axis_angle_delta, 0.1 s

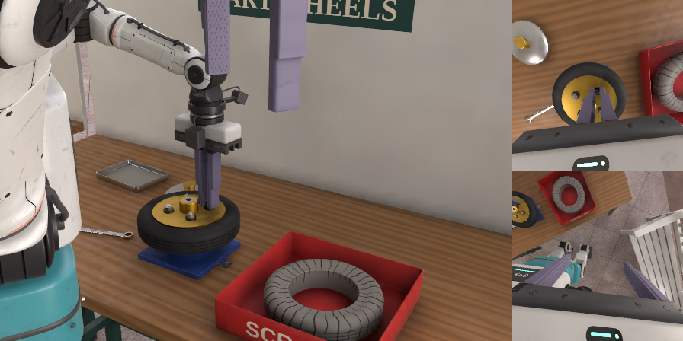R 280 -276 492, 0 0 -100, 0 -100 0, 128. L 437 224 117, 0 0 -100, 46 -89 0, 12. Base. Camera 53 -747 620, 41 82 -39, 90 -44 1

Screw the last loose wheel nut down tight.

right position: 0.0 0.0 0.0
left position: 0.1 -0.1 0.1; rotation: 0.00 0.00 -1.00 28.0; gripper: 0.0
base: 0.0 0.0 0.0
